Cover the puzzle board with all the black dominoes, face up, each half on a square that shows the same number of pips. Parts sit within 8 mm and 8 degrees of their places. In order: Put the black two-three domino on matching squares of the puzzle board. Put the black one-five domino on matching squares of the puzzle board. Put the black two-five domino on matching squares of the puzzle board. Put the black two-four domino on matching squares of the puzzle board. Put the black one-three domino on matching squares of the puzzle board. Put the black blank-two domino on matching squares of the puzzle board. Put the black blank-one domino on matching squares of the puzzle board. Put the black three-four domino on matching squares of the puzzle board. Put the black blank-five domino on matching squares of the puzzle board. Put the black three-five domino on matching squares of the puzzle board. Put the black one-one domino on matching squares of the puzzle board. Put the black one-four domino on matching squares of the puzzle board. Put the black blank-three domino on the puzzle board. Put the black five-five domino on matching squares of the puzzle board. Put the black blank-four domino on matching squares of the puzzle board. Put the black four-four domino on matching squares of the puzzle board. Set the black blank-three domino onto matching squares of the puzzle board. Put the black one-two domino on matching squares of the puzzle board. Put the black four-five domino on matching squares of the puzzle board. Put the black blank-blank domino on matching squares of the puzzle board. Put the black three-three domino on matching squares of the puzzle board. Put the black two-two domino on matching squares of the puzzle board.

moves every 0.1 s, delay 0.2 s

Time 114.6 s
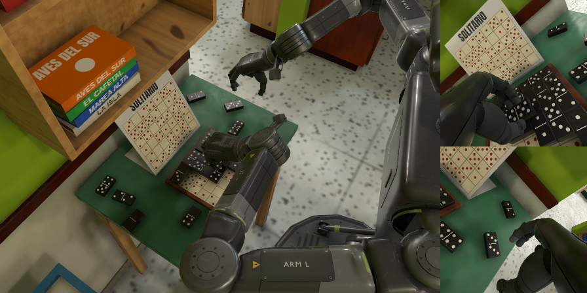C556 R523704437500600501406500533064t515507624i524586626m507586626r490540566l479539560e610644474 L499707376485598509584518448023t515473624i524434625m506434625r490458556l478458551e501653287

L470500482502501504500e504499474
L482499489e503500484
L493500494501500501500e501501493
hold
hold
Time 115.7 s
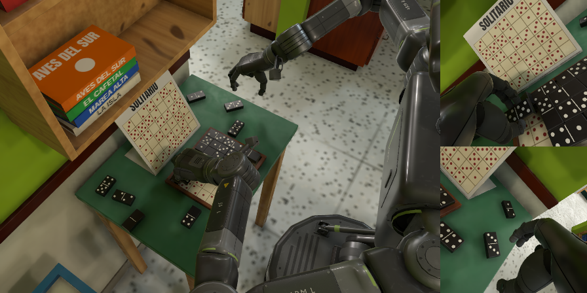C556 R523704437500600501406500533064t515507624i524586626m507586626r490540566l479539560e610644474 L483709367478597514581526448023t515473624i524434625m506434625r490457556l478458551e503653270

L501505501
L501506501
L500507502
L500508502
hold
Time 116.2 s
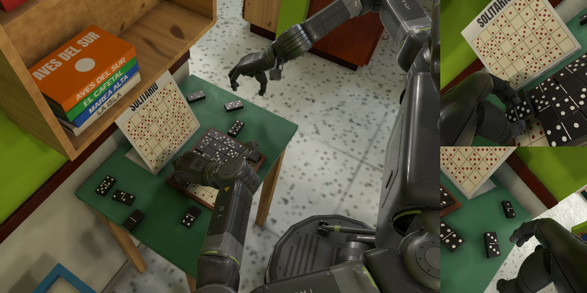C556 R523704437500600501406500533064t515507624i524586626m507586626r490540566l479539560e610644474 L483711367477596515581528448023t515473624i523435625m506435625r490457556l478458551e503656269

L501509500t501485496i500504499
hold
hold
hold
L501504500
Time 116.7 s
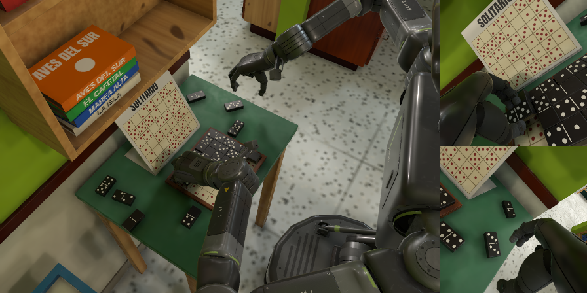C556 R523704437500600501406500533064t515507624i524586626m507586626r490540566l479539560e610644474 L482711367477596516581528449023t515474624i523436624m506436625r490457556l478458551e503656270

L502500500
L501495501
L501491501e498490502
L501489500
L502490499
L501495498
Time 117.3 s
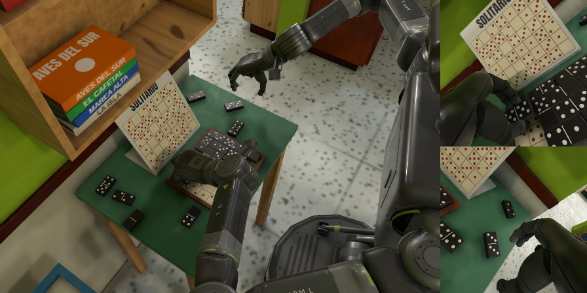C556 R522704438501600501406500533064t515507624i524586626m507586626r490540566l479539560e610644474 L482710368478596514581526448024t515473624i524435625m506435625r490457556l478458551e503655270

hold
hold
hold
L501504497
L502509496500500499500
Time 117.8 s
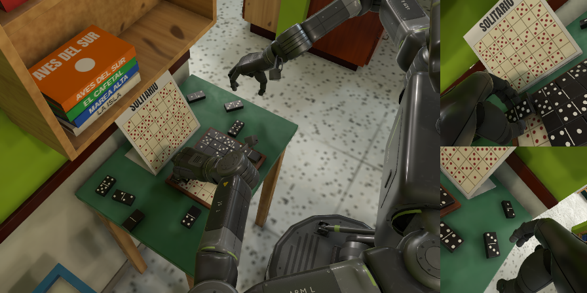C556 R523704438500600501406500533064t515507624i524586626m507586626r490540566l479539560e610644474 L482708368478597514581526448024t515473624i524435625m506435625r490457556l478458551e502653270

L502510496
L501508498500500500500
L501506500
L501504501
L500503502
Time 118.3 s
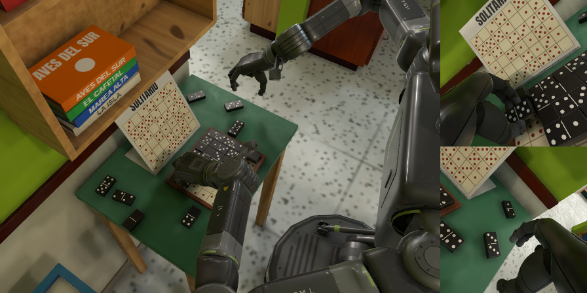C556 R523704437500600501406500533064t515507624i524586626m507586626r490540566l479539560e610644474 L483712367479597514581526448024t515473624i524435624m506435625r490457556l478458551e503655269

L498503502
L498503501
L500502499
hold
hold
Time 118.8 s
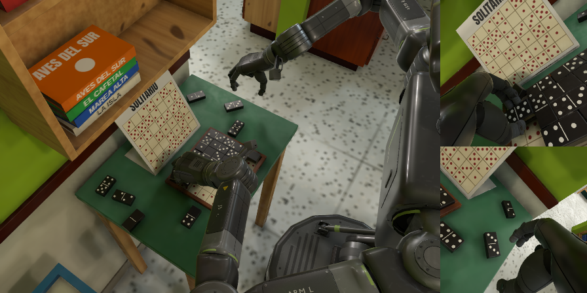C556 R523704437500600501406500533064t515507624i524586626m507586626r490540566l479539560e610644474 L482713368478597514581526448024t515473624i524435625m506435625r490457556l478458551e503656270

hold
Lt501492499i500503500m500503499
L500498500t500501500i500501500m500501500
Li500499500m500499500
L499496500t500501500i500498500m500498500
L500492499t500501500i500497500m500497500
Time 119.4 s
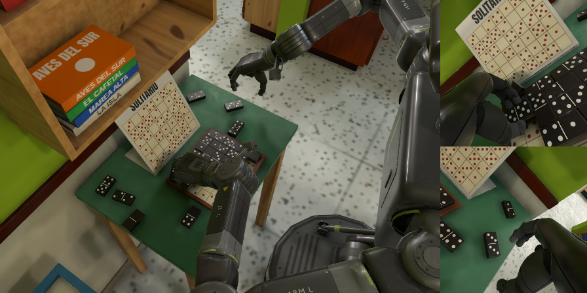C556 R523704437500600501406500533064t515507624i524586626m507586626r490540566l479539560e610644474 L482714368478597514581526448025t515474624i524434625m506434625r490457556l478458551e503656270

L500488495499500499500t500502500i500497500m500497500
L501486474496499494500t500503500i500497500m500496500r500502502l500501502e502481479
L502487450492499488500i500497500m500496500r500501504l500502503e508474460
L502496435491498485500r500502507l501502506e514477450
L503505437491498485500l500501504e517485454
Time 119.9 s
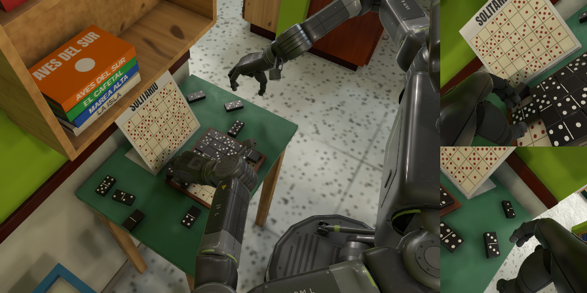C556 R523704438500600501406500533064t515507624i524586626m507586626r490540566l479539560e610644474 L482710364481598512582522448032t515477624i524431625m506430625r490457556l478458551e503653268

L502507460494499490500i500499500r500500504l500500503
L501502485r500500502l500500502
Lr500500502
hold
Lr500500502l501500501
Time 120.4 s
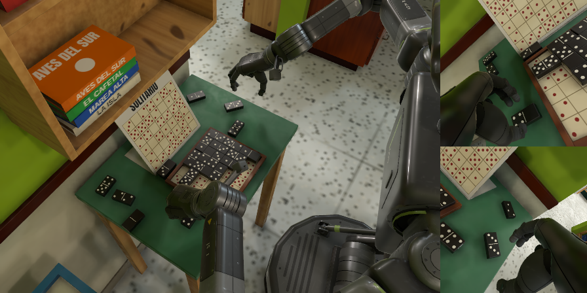C556 R523704437500600501406500533064t515507624i524586626m507586626r490540566l479539560e610644474 L484711341500600501585500448036t515478624i524428625m506428625r490459564l478460558e509646250

L501502499r500501501
L501508499499500500500
L501513499l500501501
L501513499
L501509499
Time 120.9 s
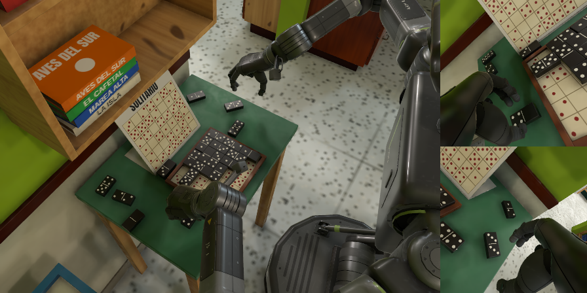C556 R523704437500600501406500533064t515507624i524586626m507586626r490540566l479539560e610644474 L484712341500600500586500448036t515478624i524428625m506428625r490460566l479460559e509647250

L501506499
L501503500
hold
hold
L500499499
